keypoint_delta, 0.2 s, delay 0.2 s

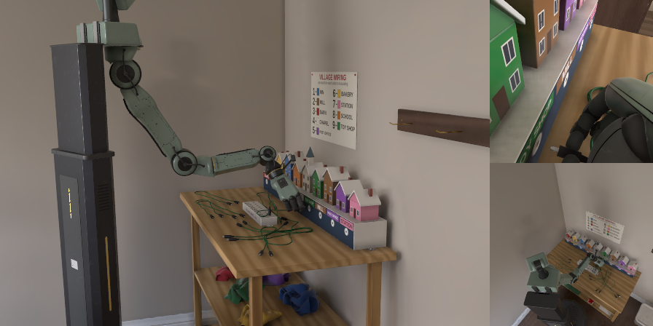R 215 569 2158, 37 89 25, 22 18 -96, 0, tips 22 41 128, 26 65 131, 8 54 75, -13 52 66. Base. Camera 613, 0 17 99, 100 2 0

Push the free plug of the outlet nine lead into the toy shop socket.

R500500500t502509497i501491496m500500500r500499501 B500500500
